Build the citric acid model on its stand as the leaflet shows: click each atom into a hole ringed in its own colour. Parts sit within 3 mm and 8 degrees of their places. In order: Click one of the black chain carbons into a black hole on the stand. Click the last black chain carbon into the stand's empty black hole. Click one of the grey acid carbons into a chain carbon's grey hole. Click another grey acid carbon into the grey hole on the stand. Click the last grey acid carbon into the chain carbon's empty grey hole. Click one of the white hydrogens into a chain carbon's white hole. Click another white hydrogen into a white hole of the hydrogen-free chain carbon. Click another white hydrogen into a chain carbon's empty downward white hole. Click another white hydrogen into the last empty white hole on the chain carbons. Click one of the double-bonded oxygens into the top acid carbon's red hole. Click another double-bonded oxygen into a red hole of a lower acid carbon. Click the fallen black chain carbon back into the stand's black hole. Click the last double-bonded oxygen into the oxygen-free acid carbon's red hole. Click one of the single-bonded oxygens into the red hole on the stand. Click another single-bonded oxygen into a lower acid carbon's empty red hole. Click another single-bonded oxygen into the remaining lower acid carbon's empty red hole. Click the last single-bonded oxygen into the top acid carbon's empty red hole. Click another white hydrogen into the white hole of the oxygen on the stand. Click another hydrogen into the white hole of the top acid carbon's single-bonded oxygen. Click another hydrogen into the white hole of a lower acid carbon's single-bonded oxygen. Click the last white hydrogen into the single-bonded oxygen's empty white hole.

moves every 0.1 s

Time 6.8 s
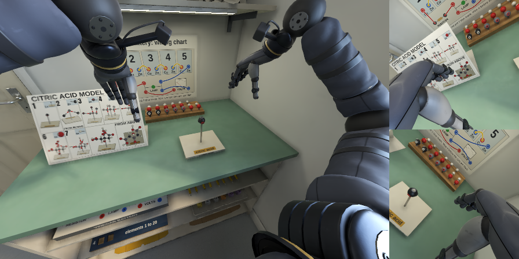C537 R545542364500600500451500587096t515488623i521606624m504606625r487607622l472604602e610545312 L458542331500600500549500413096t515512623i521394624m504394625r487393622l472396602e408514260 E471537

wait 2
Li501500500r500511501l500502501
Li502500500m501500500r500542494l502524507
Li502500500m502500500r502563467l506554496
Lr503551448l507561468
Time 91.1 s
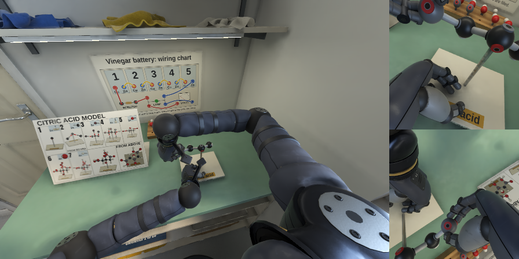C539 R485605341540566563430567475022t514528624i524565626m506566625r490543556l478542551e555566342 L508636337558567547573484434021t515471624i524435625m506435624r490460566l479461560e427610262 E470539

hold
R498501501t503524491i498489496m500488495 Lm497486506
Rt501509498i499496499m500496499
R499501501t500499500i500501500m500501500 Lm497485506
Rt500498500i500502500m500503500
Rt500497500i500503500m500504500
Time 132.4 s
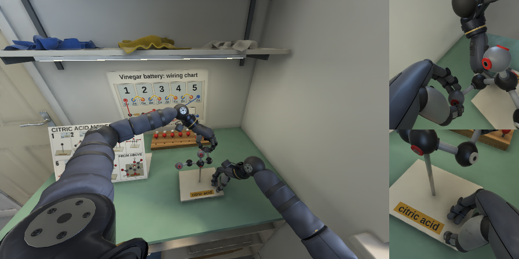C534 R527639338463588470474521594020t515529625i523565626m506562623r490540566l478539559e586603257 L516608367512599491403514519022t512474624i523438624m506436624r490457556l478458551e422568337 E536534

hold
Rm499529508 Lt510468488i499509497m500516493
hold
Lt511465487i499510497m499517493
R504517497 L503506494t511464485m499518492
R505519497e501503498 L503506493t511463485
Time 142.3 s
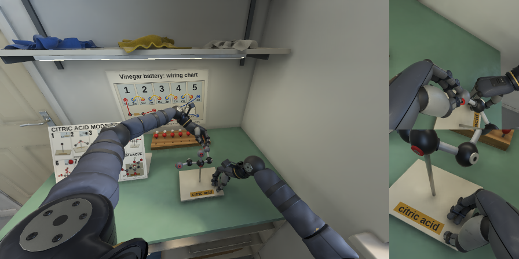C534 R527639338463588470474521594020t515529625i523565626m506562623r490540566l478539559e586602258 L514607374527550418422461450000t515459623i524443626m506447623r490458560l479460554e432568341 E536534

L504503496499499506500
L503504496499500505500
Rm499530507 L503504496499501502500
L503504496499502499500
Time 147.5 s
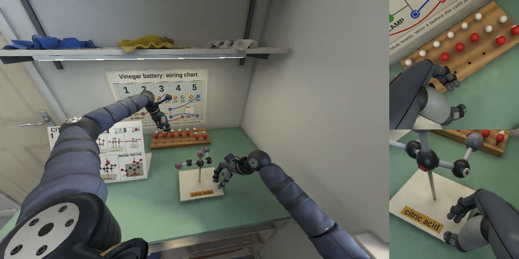C534 R528630336462588471475520595022t515528625i523565626m506566625r490540566l478539559e589599257 L459609405530585456502454411032t515477624i523429626m506429625r490460566l479461559e412558331 E536534

L477504509504492507500
L485503506503494505500
L492501502501497503500
hold
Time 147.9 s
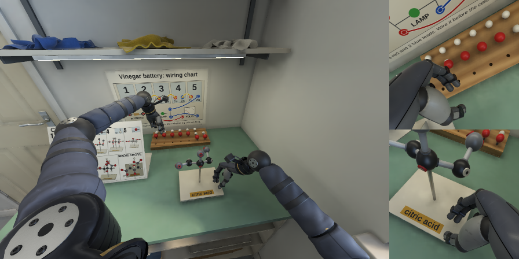C534 R528630336462588471475520595022t515528625i523565626m506566625r490540566l478539559e589599257 L452610409527589463513458410032t515477624i523429626m506429625r490460566l479461559e410557330 E536534

hold
hold
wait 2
L500499498
hold
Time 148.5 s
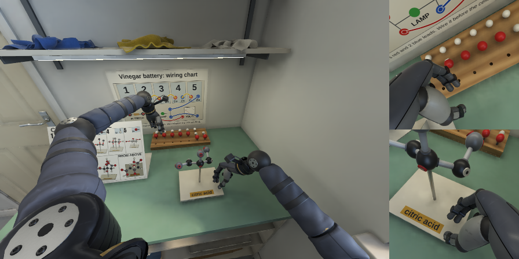C534 R528630336462588471475520595022t515528625i523565626m506566625r490540566l478539559e589599257 L451610408526589462514458410032t515477624i523429626m506429625r490460566l479461559e410557330 E536534

hold
L501500499
hold
hold
B500500493
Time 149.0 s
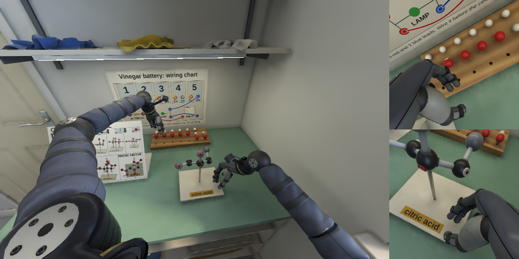C534 R528630336462588471475520595022t515528625i523565626m506566625r490540566l478539559e589599257 L451610408526589462514458410032t515477624i523429626m506429625r490460566l479461559e410557330 E536534

B500500478
R502500500 L502500500 B500500459
B500500445
L504499500 B500500439
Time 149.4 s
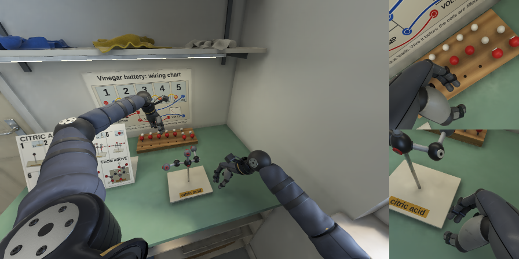C534 R528630336462588471475520595022t515528625i523565626m506566625r490540566l478539559e588599259 L452610408527589462514458410032t515477624i523429626m506429625r490460566l479461559e407557328 E536534

B500500440
B500500448
B500500463
B500500482
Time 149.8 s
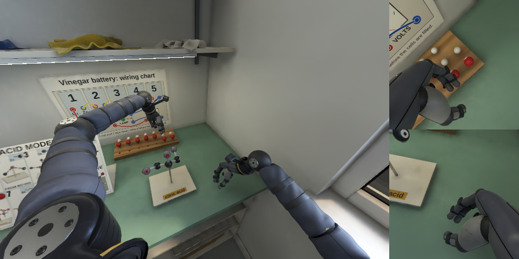C534 R528630336461588471475520595022t515528625i523565626m506566625r490540566l478539559e588599258 L452610408526589462514458410032t515477624i523429626m506429625r490460566l479461559e409557329 E536534

L498500500
R498500500 L497500499
hold
hold
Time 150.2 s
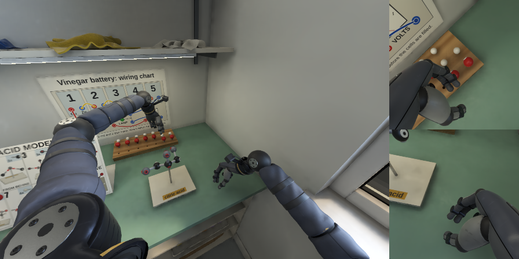C534 R528630336462588471475520595022t515528625i523565626m506566625r490540566l478539559e589600257 L451610408526589462514458410032t515477624i523429626m506429625r490460566l479461559e410557330 E536534

L501500500
hold
hold
L490501503502497503500
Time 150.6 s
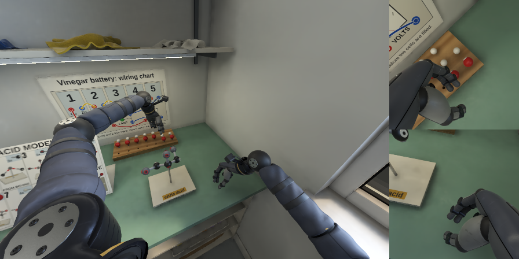C534 R528630336462588471475520595022t515528625i523565626m506566625r490540566l478539559e589599257 L451610408526589463514458410032t515477624i523429626m506429625r490460566l479461559e410557330 E536534

L479503506504493506500
L466504509506488509500
L455506511508484512500
L445508513510481515500
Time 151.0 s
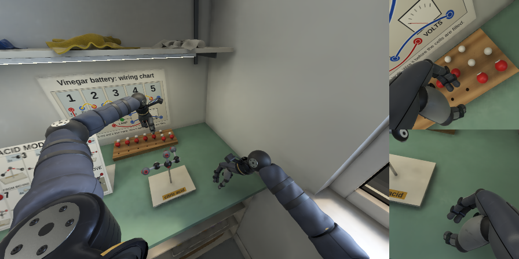C534 R528630336462588471475520595022t515528625i523565626m506566625r490540566l478539559e589599257 L434612413518596477537471412032t515477624i523429626m506429625r490460566l479461559e406558327 E536534

L441508514511480517500
L439508513512479517500
L440509512513480517500
L444510509513482516500
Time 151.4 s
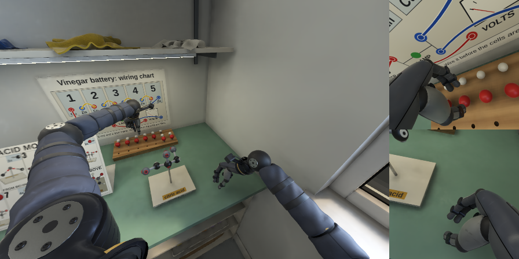C534 R528630336462588471475520595022t515528625i523565626m506566625r490540566l478539559e589599257 L410616419500600494564495423032t515477624i523429626m506429625r490460566l479461559e403559324 E536534

L451510508513484515500
L461510507511486513500
L471510505508489510500
L481510503506493507500
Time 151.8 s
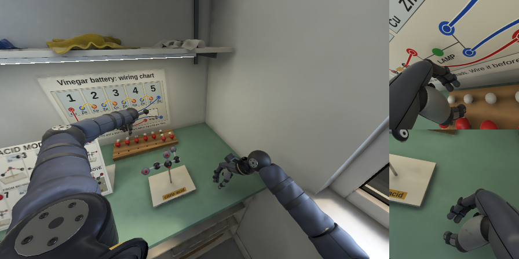C534 R528630336462588471475520595022t515528625i523565626m506566625r490540566l478539559e589599257 L391621422480598509577521440032t515477624i523429626m506429625r490460566l479461559e404561325 E536534

L489508502504496505500
L495504501502498503500
hold
hold
hold
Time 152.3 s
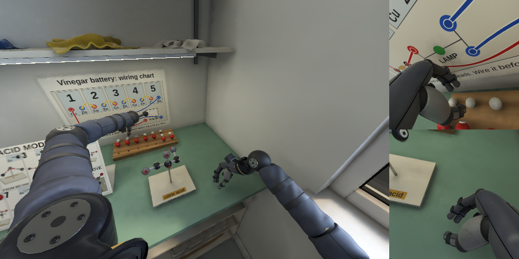C534 R528630336462588471475520595022t515528625i523565626m506566625r490540566l478539559e589599257 L388622423476597511578525443032t515477624i523429626m506429625r490460566l479461559e405562326 E536534

L500509500e503499504
L499518501
L499519502501499500500
L498517501
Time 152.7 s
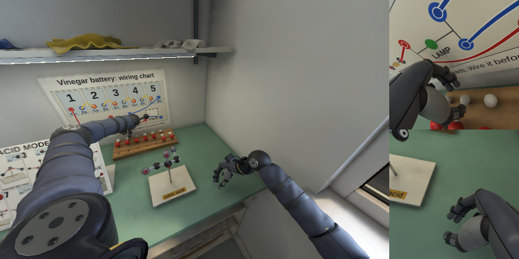C534 R528630336462588471475520595022t515528625i523565626m506566625r490540566l478539559e589599257 L388628423476597511578526443032t515477624i523429626m506429625r490460566l479461559e407563327 E536534

L499515501
L498512500
L499507500
hold
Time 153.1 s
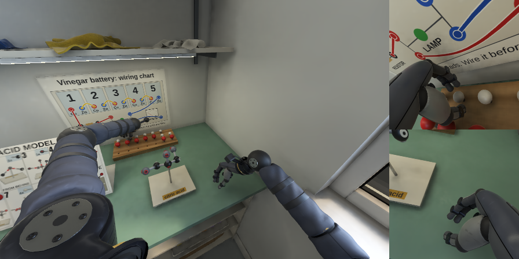C534 R528630336462588471475520595022t515528625i523565626m506566625r490540566l478539559e589599257 L387633424476596511578526444032t515477624i523429626m506429625r490460566l479461559e409565329 E536534

hold
Lt500495500i500505500m500504500
Lt500494500i500506500m500505500
Li500506500
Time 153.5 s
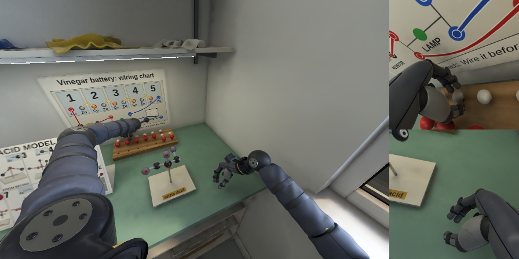C534 R528630336462588471475520595022t515528625i523565626m506566625r490540566l478539559e589599257 L387633424476596511578526444024t515472624i523434626m506433625r490460566l479461559e409565329 E536534

Lt500496500i500506500m500505500
Lt500496500i500506500m500505500
Li500506500m500505500
Lt500496500i500507499m500505500
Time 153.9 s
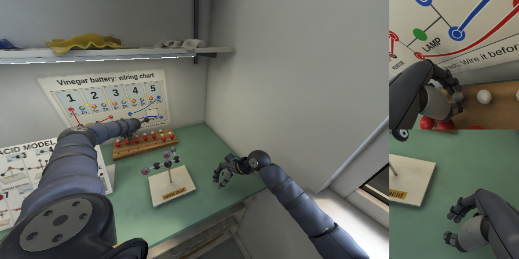C534 R528630336462588471475520595022t515528625i523565626m506566625r490540566l478539559e589599257 L387633424476596511578526444015t515469625i524439626m506438625r490460566l479461559e409565329 E536534

Lt500499500i500502499m501500500
Lt500494498i500503499m500501499r500500499
Lt501490496i499504498m500503498r500500497l500500497
Lt501490497l501500497
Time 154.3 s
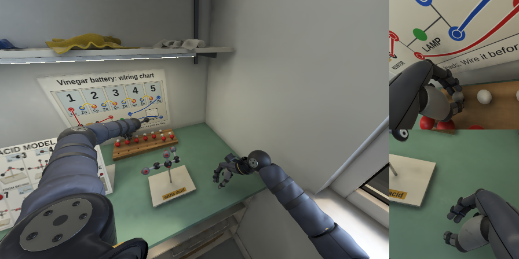C534 R528630336462588471475520595022t515528625i523565626m506566625r490540566l478539559e589599257 L387633424476596511578526444014t515468624i524440626m506439625r490460564l478461558e409565329 E536534

Li499506499m500504499r500500497
Lr500500497l501499498
Li499506498l501500498
Lm500504498r500500497l500500498
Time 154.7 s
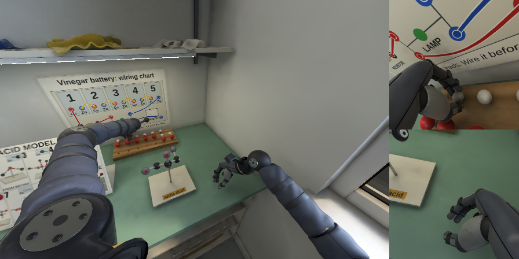C534 R528630336462588471475520595022t515528625i523565626m506566625r490540566l478539559e589599257 L387633424476596511578526444013t515468624i524441626m506439625r490460561l479460555e409565329 E536534

L500499500l500500498
L501492499r500499497l500500498
L500485499
L500481500r500499498l500499498
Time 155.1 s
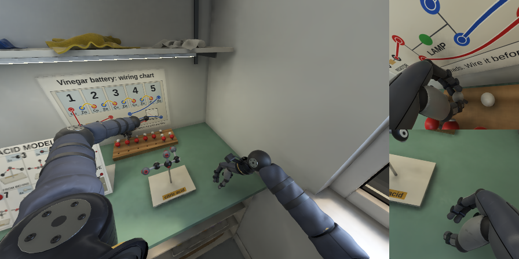C534 R528630336462588471475520595022t515528625i523565626m506566625r490540566l478539559e589599257 L388629424476596511578526444013t515468624i524441625m507439625r490459558l479460553e408564328 E536534

L500482500
L500489500
Lt502491498r500499499l500499499
L500499500
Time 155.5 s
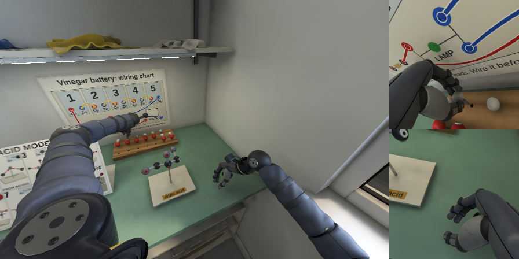C534 R528630336462588471475520595022t515528625i523565626m506566625r490540566l478539559e589599257 L387626424476596511578526444013t515468624i524441625m507439625r490459557l478459551e407562327 E536534

hold
Lr499499499
hold
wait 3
R494499498500501502500 L505490496498503497500
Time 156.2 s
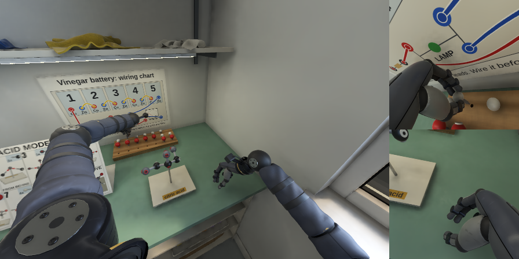C534 R528630336462588471475520595022t515528625i523565626m506566625r490540566l478539559e589599257 L387625424476596511578526444013t516468624i524441625m507439625r490457556l478458551e407562327 E536534

R486499496499503504500 L512479493495506493500
R474498493499506507500 L519473487492509488500
R464498492499508510500 L526473482490512484500
R455500492499509512500e488513496 L531477476488515481500
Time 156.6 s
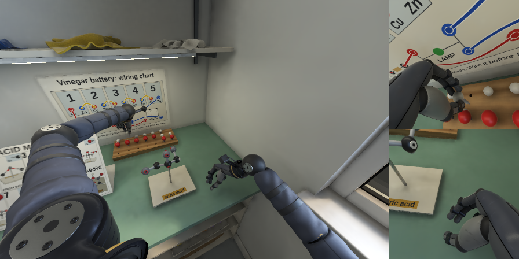C534 R517629334451583473480519596022t515528625i523565626m506566625r490540566l478539559e585604256 L396616418493600503573507432013t516468624i524441625m507439625r490457556l478458551e400559321 E536534

R451502493499509513500e492505500 L535484471487518480500
R453505496499508512500e494500503 L536490468487519479500
R459508498499507510500e493498506 L537493466487519479500
R469509501499505508500e494497506 L538494464487519479500
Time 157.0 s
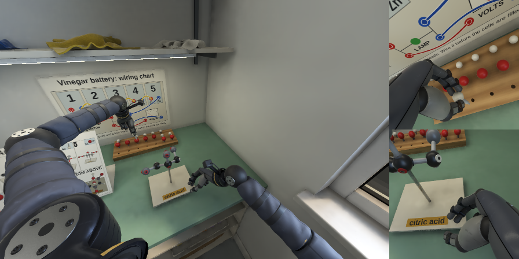C534 R496631332435572479488518598022t515529625i523565626m506566625r490540566l478539559e582605257 L412610404521596482549474417013t516468624i524441625m507439625r490457556l478458551e394557314 E536534

R479510502500504506500e495498505 L539495463487519479500
R488511501500503503500e497498503 L540496463488519478500
R494511500e499499501 L540496462488520478500
R498511500500501501500e501499501 L539496461488520479500
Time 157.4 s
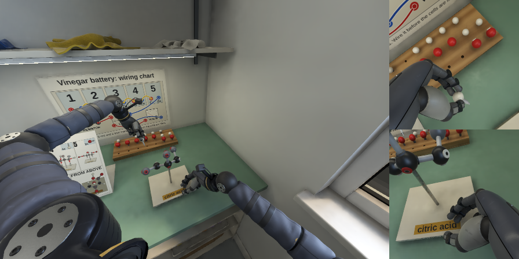C534 R490636333430569481492518598022t515529625i523565626m506566625r490540566l478539559e580604258 L430608387540581457512449415013t516468624i524441625m507439625r490457556l478458551e390557310 E536534

R500511499e503498500 L538497462488519480500
R502511499e503498500 L534498465489517481500
R503513498e503498500 L530500468491515483500
R503516496e503499499 L524502473492512486500
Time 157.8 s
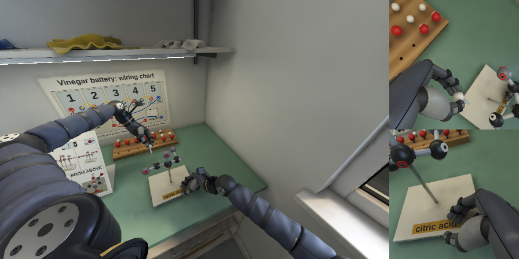C534 R489638333428567482492517598021t515529625i523565626m507564624r490540566l478539559e582603259 L445606371546561436475439425013t516468624i524441625m507439625r490457556l478458551e390557309 E536534

R504519495e502500499 L519504477493509490500
R504519496 L513505482496505494500
R504519496m498502503 L508506487498502497500
Rm498502504 L504504493
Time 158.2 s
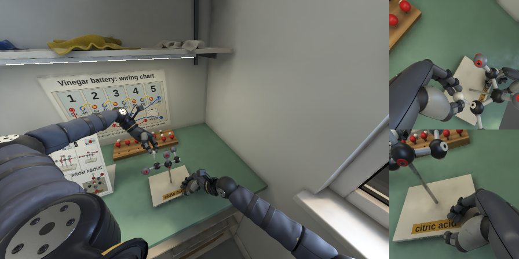C534 R489639334428567484492515599021t515529625i523565626m508564623r490540566l478539559e583602259 L451607363545553428462438431013t516468624i524441625m507439625r490457556l478458551e389558308 E536534

hold
Rm497503505
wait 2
Rm496504505
L500501503
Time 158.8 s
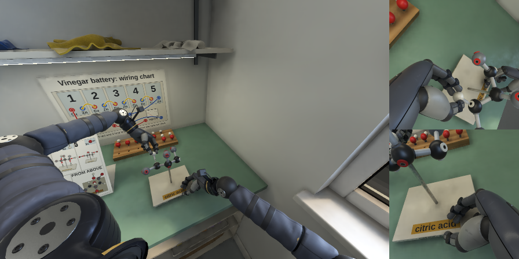C534 R489639334427567484492514599021t515529625i523565626m508564624r490540566l478539559e583602260 L451608362545552428462438431013t516468624i524441625m507439625r490457556l478458551e389558308 E536534

Rm496505505 L500502504
Rm495505505
hold
Rm495506505
Rm495507504
L501501502
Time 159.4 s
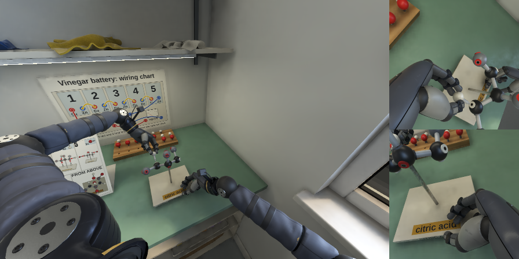C534 R489638334427567484492514599021t515529625i523565626m506563625r490540566l478539559e583602260 L451608363545552428462438431013t516468624i524441625m507439625r490457556l478458551e389558308 E536534

Rm495508504 L503501500500501501500
L504501499
Rm496508504 L503502498
Rm496509504 L502502498
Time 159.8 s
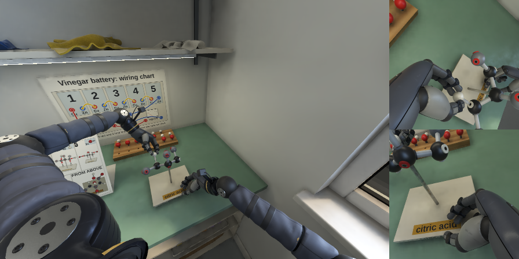C534 R489638334427567484491514599021t515529625i523565626m506564625r490540566l478539559e583602260 L452608362544553427462438432013t516468624i524441625m507439625r490457556l478458551e389558308 E536534

L502502498
L502502498
Rm496509505 L502503498
L502503499
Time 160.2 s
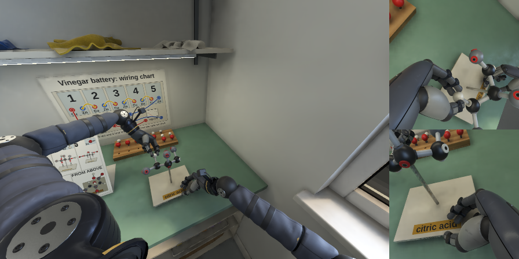C534 R489638334427567484491514599021t515529625i523565626m506564624r490540566l478539559e583602260 L453609360544553428462438431013t516468624i524441625m507439625r490457556l478458551e388557307 E536534

Rm497510505
hold
hold
L501502499t502489497
Rm497511506 L502503497500499499500t502485495i499507498m499506498
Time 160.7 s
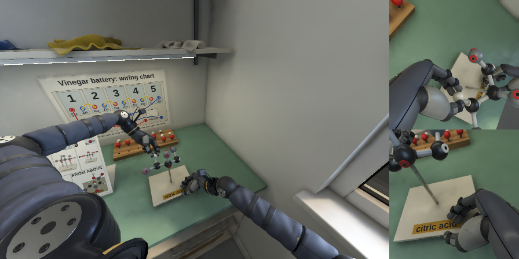C534 R489638334427567484491514599021t515529625i523565626m506565624r490540566l478539559e583602260 L453609359544553428462438431013t516468624i524440625m507439625r490457556l478458551e388557307 E536534

L502503498t502485495
Li498508498
Li498509497
Rm496512506
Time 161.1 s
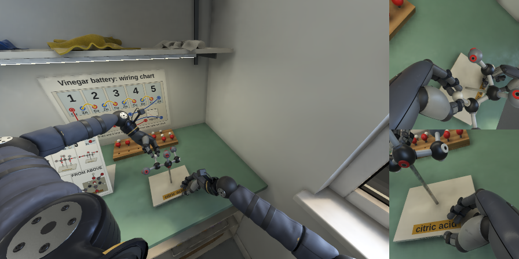C534 R489638334427567484492514599021t515529625i523565626m506564625r490540566l478539559e583602259 L454609359546553428462439431012t516467624i524440626m506439625r490457556l478458551e388557306 E536534

L502503498
Rm496513506 L502503497
hold
Rm496514506
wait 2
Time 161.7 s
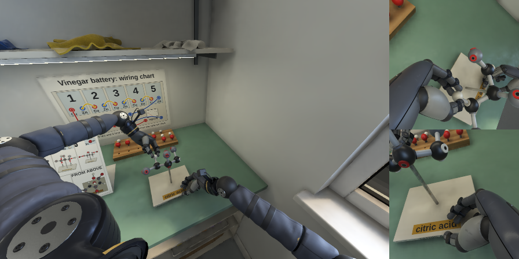C534 R489638334427567484492514599021t515529625i523565626m506564625r490540566l478539559e583602259 L454609359546553428462439431012t516467624i524440626m506439625r490457556l478458551e388557305 E536534

R505521498m496515506 L503503496t502483494i498511496m500508496
R506520500 L503503495t502482494m500509497
L503503495i497512496
Rm496517506 Lt502482494m500509497
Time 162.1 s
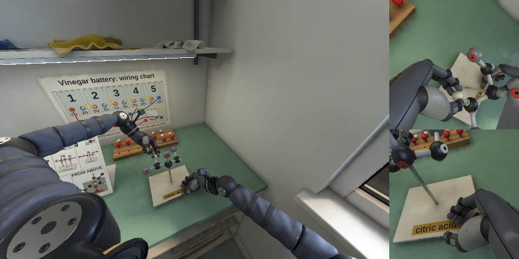C534 R489639334427567483491515598020t515529625i523565626m506562624r490540566l478539559e583602260 L454609358546553429462439430012t516466624i524440626m506439625r490457556l478458551e387557305 E536534

hold
Rm496519507
hold
R506520497m496520507 L502503498
R505520496m496521506 L500501501
R504521495 L500500502
Rm495521506 L499500504
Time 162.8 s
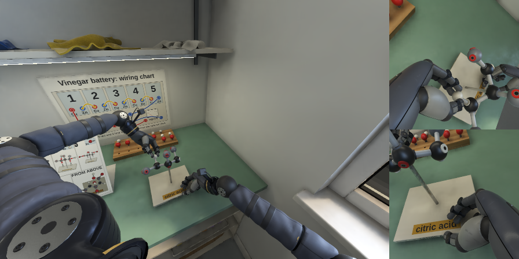C534 R489638334427567484491515599022t515529625i523565626m506565625r490540566l478539559e583602260 L453609359546553428462438431012t516466624i524440626m506439625r490457556l478458551e387557306 E536534

R503522496
R503522497
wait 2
Lt501491497i499506498m500505498
L500501502t500501500i500501500m500501500
Lt500502500i500498500m500499500
Lt500503500i500497500m500497500
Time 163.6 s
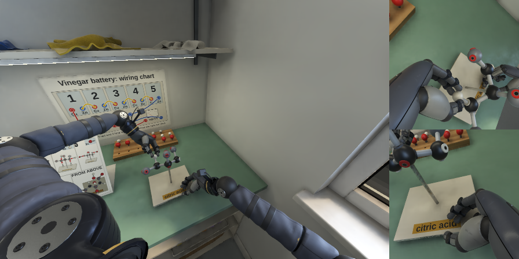C534 R489638334427567484491514599022t515529625i523565626m506566625r490540566l478539559e583602260 L453609359545553428462438431015t516468624i524438626m506437626r490457556l478458551e388557306 E536534

L500502502t500503500i499497500m500496500
Lt500507500i499492499m500493499r500501502l500501501
Li500493499r500502506l501503503
Rm495519505 Li500496500m500497500r500501504l500501504
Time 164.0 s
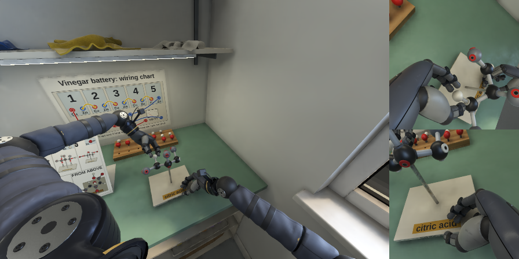C534 R489638334427567484491514599022t515529625i523565626m506566625r490540566l478539559e583602260 L453609359545553428462438431029t516474624i523430625m506430625r490459559l478460553e388557306 E536534

L500503503t499502500r500501503l501501503
L500503504m500501500r500501505l501500505
hold
Lr500500504l500500504
